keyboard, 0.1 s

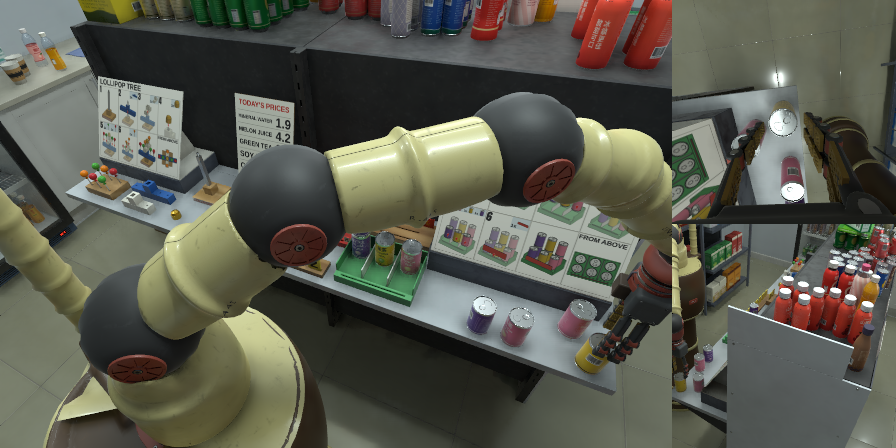R 506 720 386, 0 100 0, -51 0 -86, 64. Base. Camera 1702, -4 69 72, 100 6 0

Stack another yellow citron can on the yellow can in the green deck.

> f8 w1
